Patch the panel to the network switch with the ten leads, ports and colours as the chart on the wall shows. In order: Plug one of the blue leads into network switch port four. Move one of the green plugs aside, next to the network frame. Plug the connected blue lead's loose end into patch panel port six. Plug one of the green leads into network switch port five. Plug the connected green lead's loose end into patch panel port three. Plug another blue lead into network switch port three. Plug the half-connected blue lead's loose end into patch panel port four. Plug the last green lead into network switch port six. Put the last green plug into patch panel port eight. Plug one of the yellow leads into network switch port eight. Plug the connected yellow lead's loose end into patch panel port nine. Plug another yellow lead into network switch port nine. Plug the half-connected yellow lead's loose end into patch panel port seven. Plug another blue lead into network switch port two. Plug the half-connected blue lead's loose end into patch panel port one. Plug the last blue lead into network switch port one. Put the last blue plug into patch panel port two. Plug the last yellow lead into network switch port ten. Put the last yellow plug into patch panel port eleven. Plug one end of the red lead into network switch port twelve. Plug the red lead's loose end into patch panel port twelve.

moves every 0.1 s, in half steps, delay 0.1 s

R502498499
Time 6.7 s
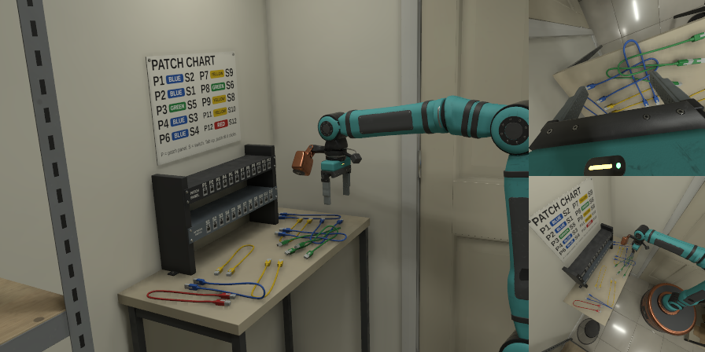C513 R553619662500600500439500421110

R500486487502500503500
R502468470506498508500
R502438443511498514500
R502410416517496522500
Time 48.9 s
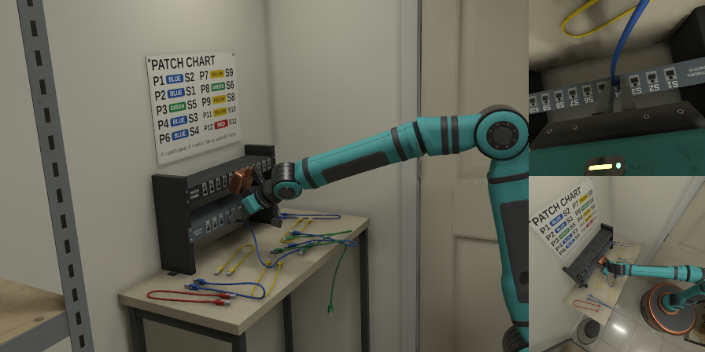C513 R470620633430556543448500415013

R499496503
hold
hold
R494496506
R489496509
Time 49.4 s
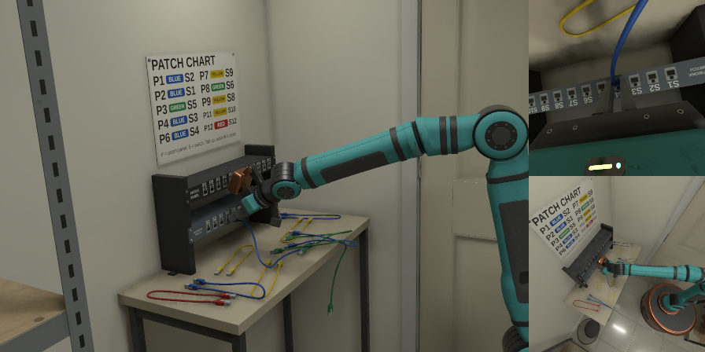C513 R470620633430556543448500415013

R486496511
R486496511
R486496511
R493496507
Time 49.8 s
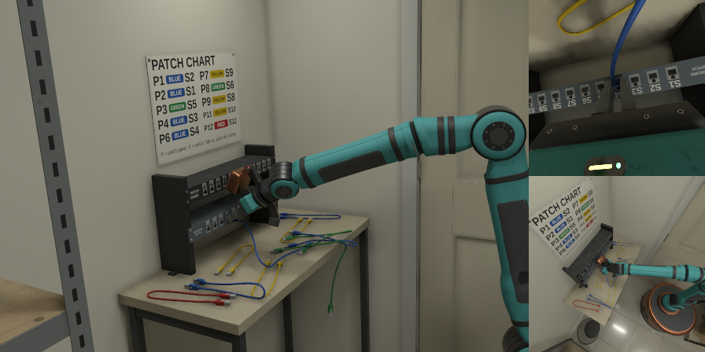C513 R469620634430557543448500415013

R498496504
R503496501
R504496500
R506496499
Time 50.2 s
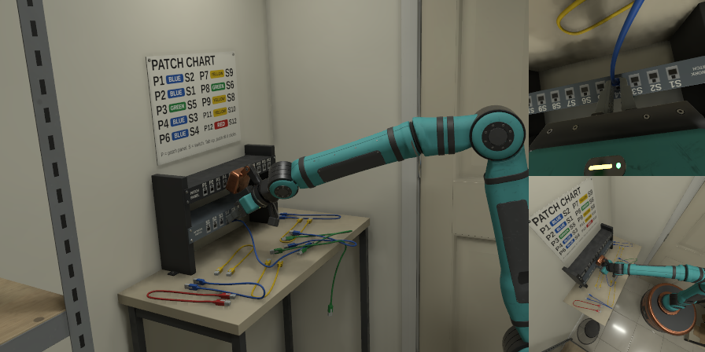C513 R469620634430557543448500415013

R506496499
hold
R506496499
hold
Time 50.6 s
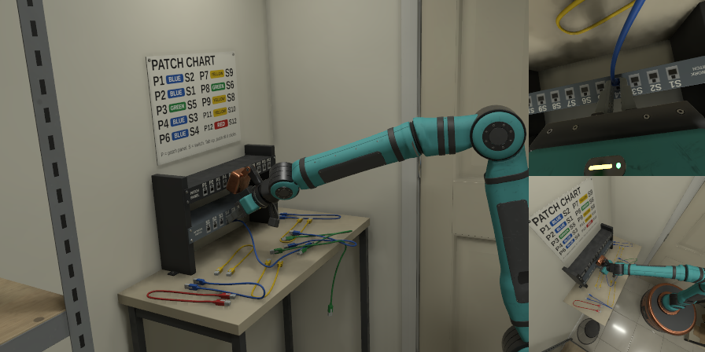C513 R469620634429556543448500415013

hold
R503496501
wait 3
R504496500500500500510
hold
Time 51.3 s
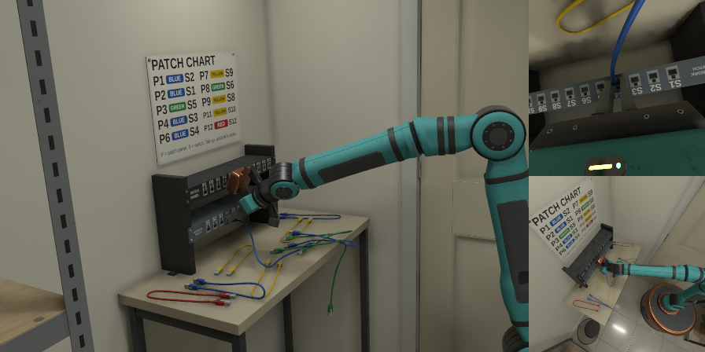C513 R469620634430556543448500415023

hold
hold
R507494496
R525482487
R548464475
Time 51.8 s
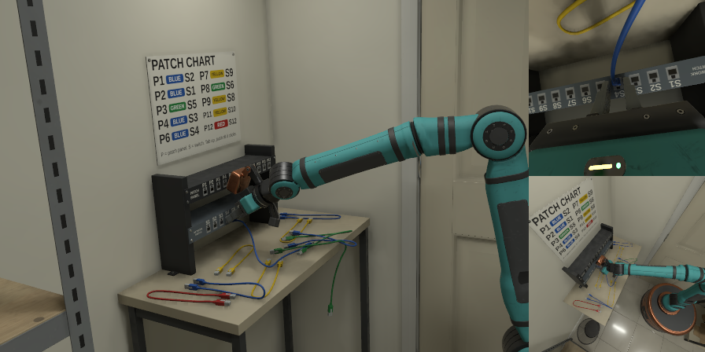C513 R469620634430556543448500415023

R574446468498500497500
R599434470495500491500
R620426478492500486500
R636422485488500481500
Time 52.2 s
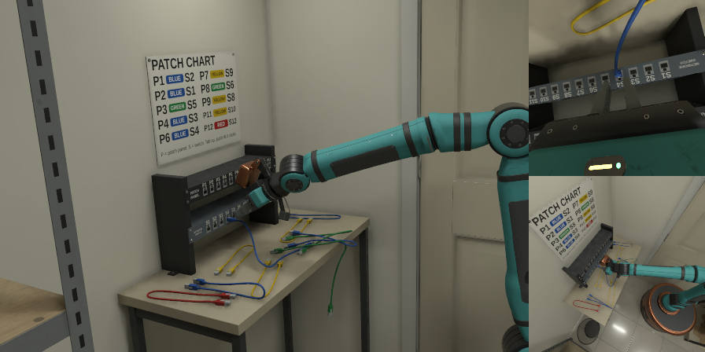C513 R480612630431558543448501415023

R647418487486500478500
R650416488484500474500
R653416488484500474500
R653416488483500476500
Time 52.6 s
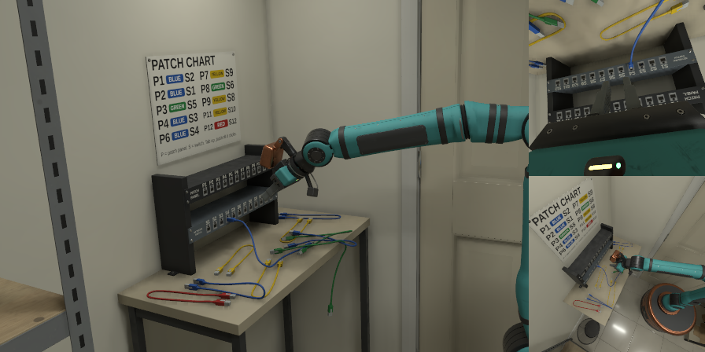C513 R503600628438568539448501415023

R654416490484500474500
R651416489484500474500
R644420489485500476500
R630428491486500478500
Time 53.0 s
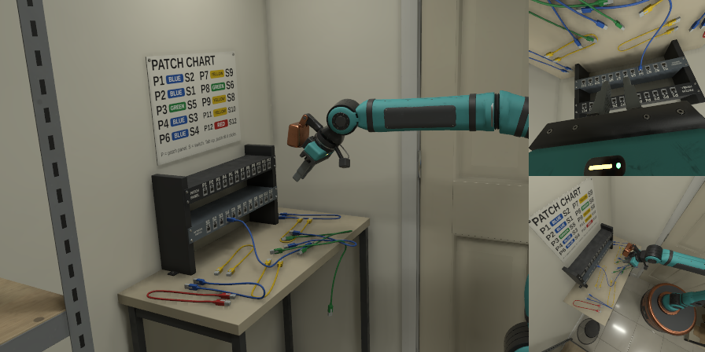C513 R526587626448579532448500415023

R605442492490500483500
R577458495492500486500
hold
hold
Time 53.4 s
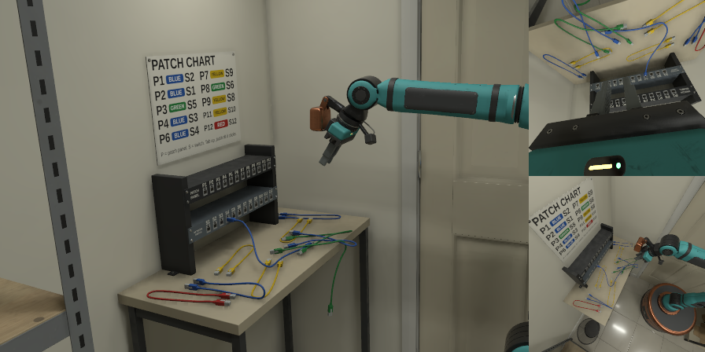C513 R542579625455585527448500414023

hold
R504496500
hold
hold
R487518501499492498500
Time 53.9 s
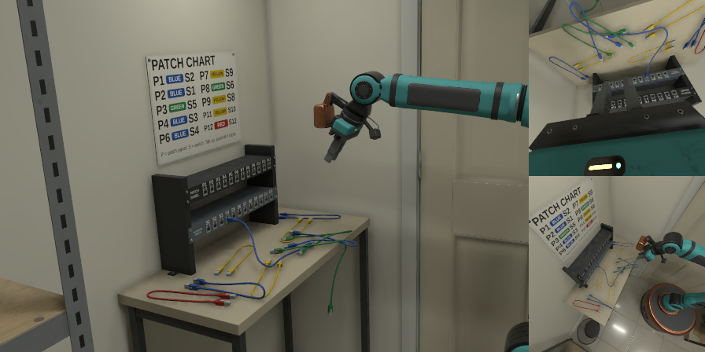C513 R544578625456586527448500415023

R467544504499482498500
R439582506498468497500
R416610510497456495500
R403632511497446495500
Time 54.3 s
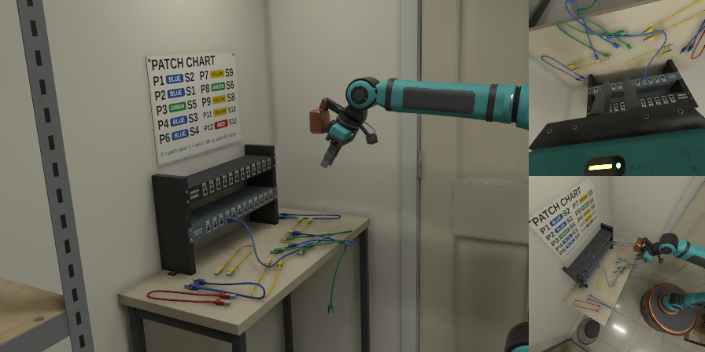C513 R538586626455587521457500410023

R394642513497440493500
R393648514497438492500
R392648513499440494500
R405650512499448494500
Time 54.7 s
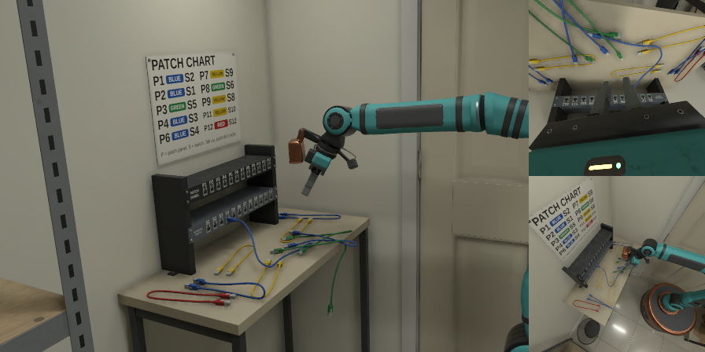C513 R521608628454589506488500401023

R422646508500458496500
R452626504500472498500
R476598503
R494560501
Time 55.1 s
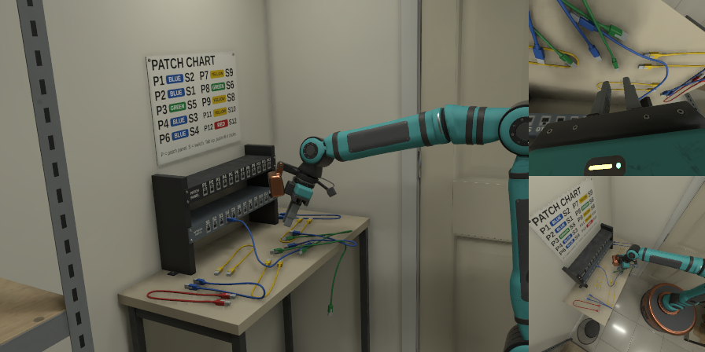C513 R509631629457590495510500401023

R500532500
hold
hold
hold
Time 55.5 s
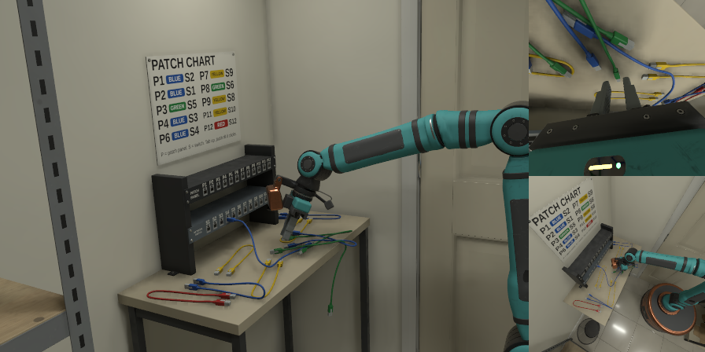C513 R508636629456590495512500401023

hold
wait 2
R494512499500498498500
R486526498500498496500
R480540498501498494500
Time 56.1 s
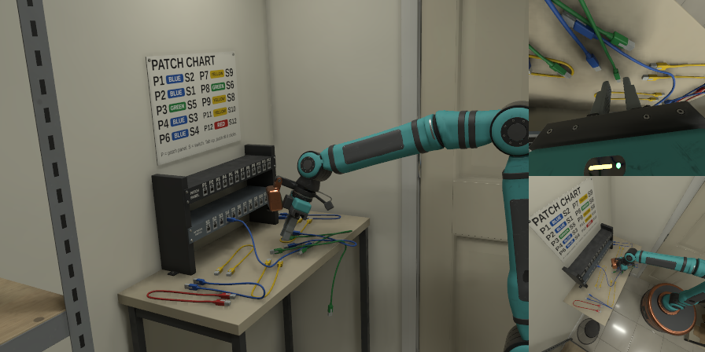C513 R508637629457590495512500401023

R478546497
R482542496500500496500
R486536496
R492522497
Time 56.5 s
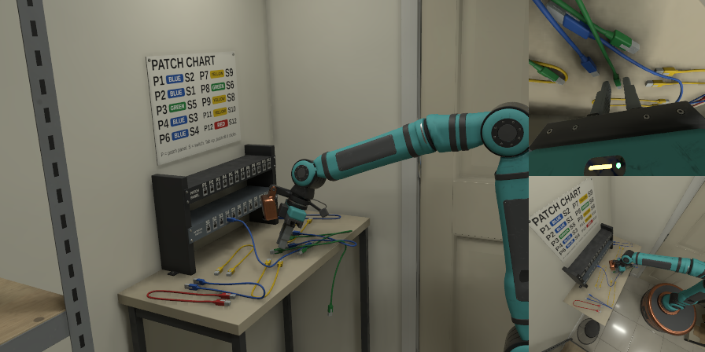C513 R504645629459591495512500401023

hold
hold
hold
R502498500500500500477
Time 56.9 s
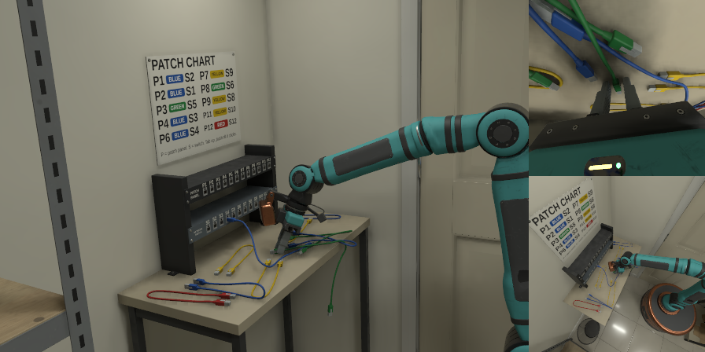C513 R503647629460591495512500401023

hold
hold
hold
hold
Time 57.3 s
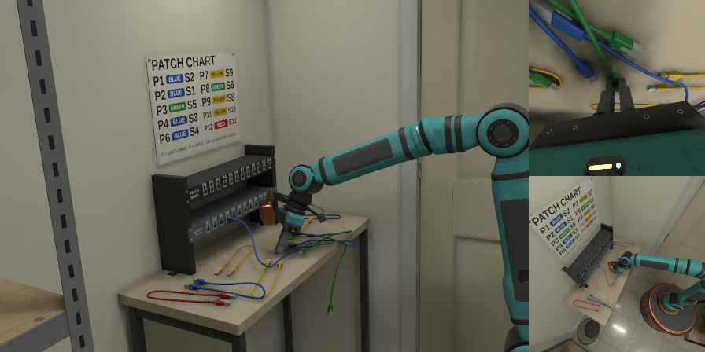C513 R504647629460591495512500401010

hold
R510476501
R518454504
R527432509
R533418510
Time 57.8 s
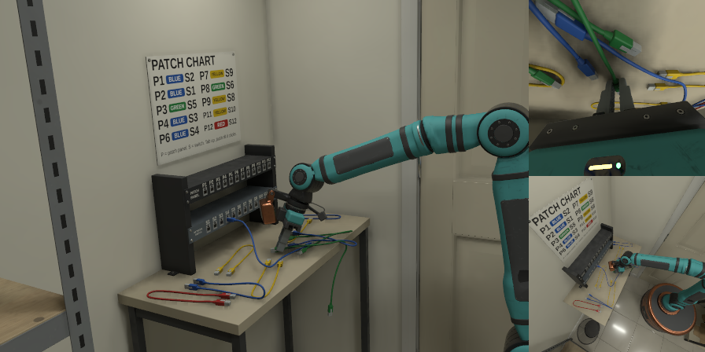C513 R505643629460591495512500401010

R537410513
R541404513
R546400516
R552396517
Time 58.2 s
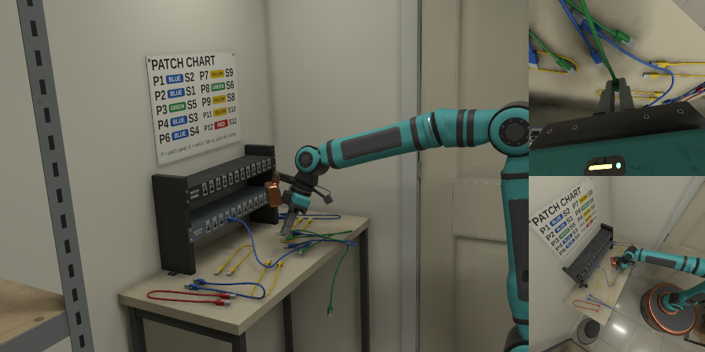C513 R510630631460591495512500401010

R554394517
R554392517
R550394516
R546394516
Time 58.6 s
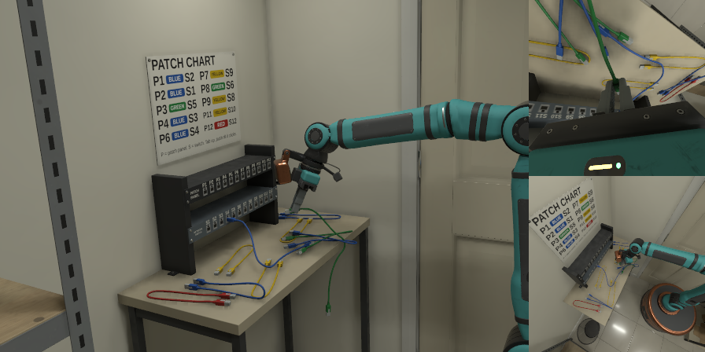C513 R518613634460591495512500401010

R540394515
R536394515
R529396514
R524398515
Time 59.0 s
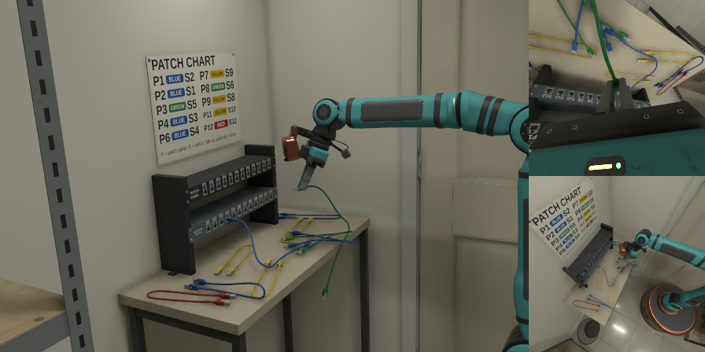C513 R525597637460591495512500401010

R522398515
R521400513
R519400512
R519400512
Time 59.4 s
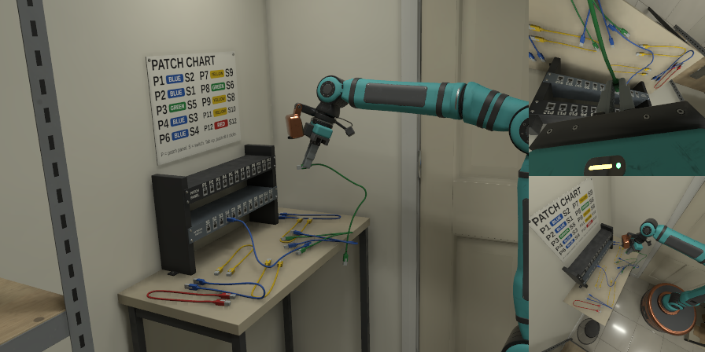C513 R528581639460591495512500401010

R517410512
R515422510
R511448505
hold
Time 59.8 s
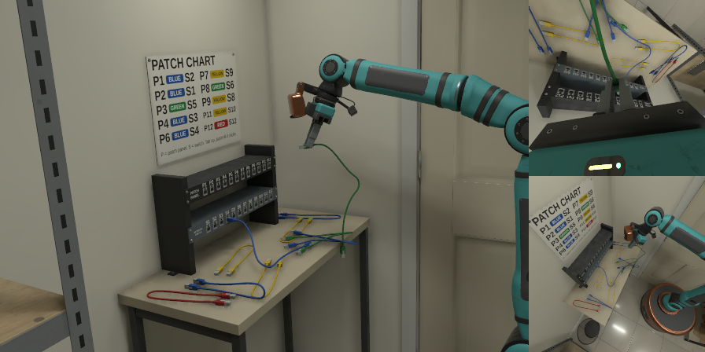C513 R530568641460591495512500401010

R504486500
hold
hold
hold
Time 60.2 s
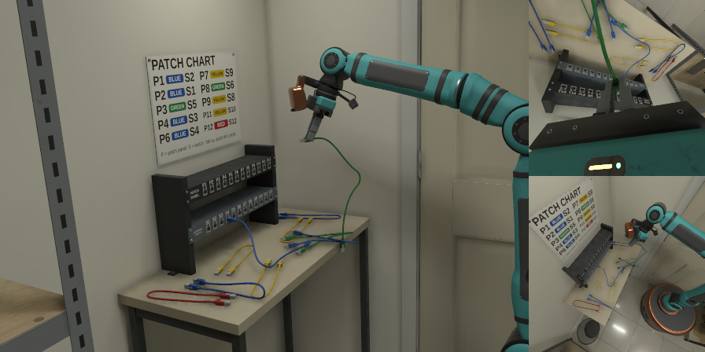C513 R530566642460591495512500401010

R502478498500500498500
R502458498503500494500
R504440500503500490500
R504432500501500488500
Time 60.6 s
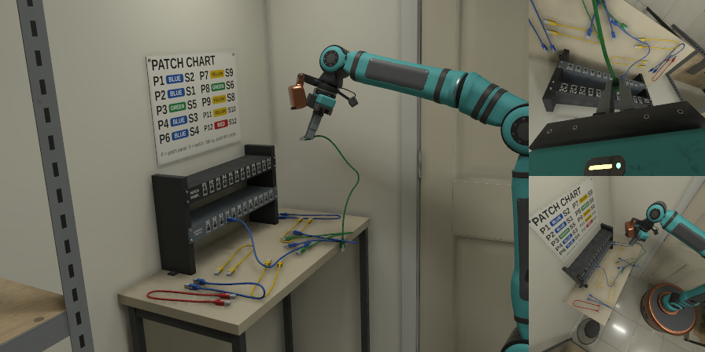C513 R531562642461592495512500401010

R502428502501500488500
R502426502501500488500
R498426504501500488500
R495428505502500486500
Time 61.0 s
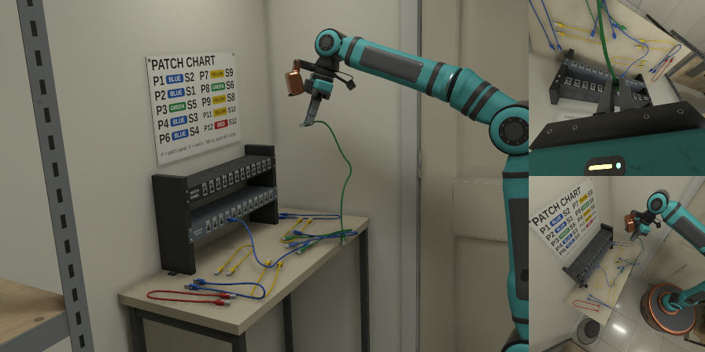C513 R531551642467594496512500401010

R491428509502500486500
R487430510502500486500
R484434512502500486500
R485442510502500486500
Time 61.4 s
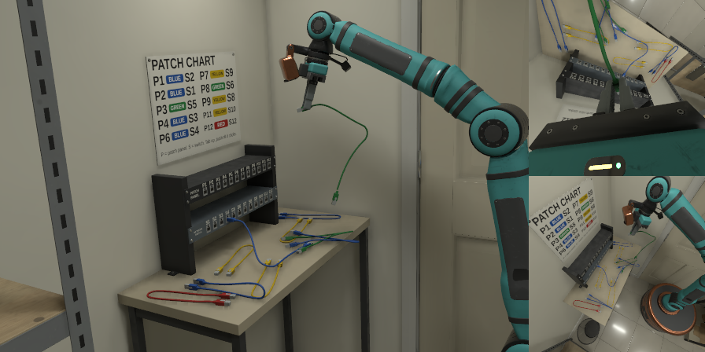C513 R529540644474597497512501401010

R491458507
hold
hold
hold
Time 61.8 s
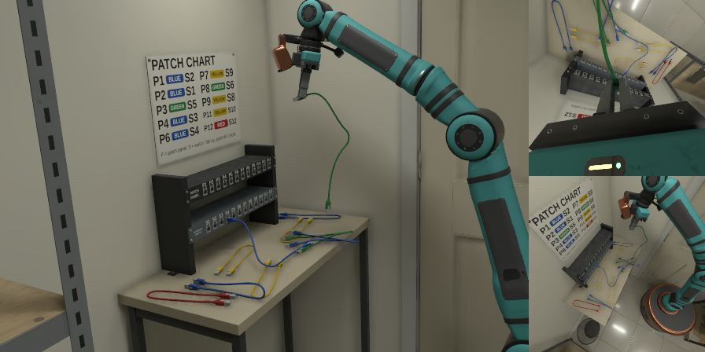C513 R527534645479598498512501401010

hold
hold
hold
hold
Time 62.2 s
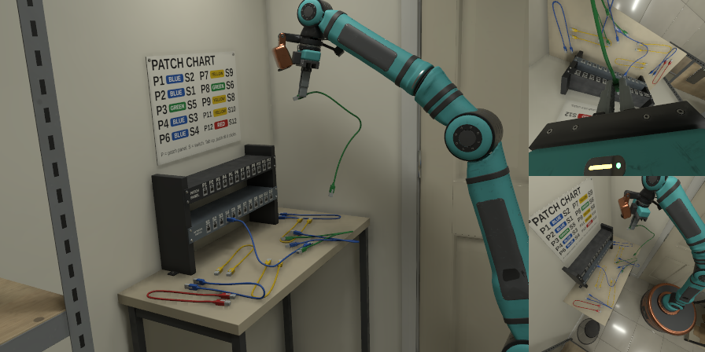C513 R527534645479598498512500401010

hold
hold
hold
hold
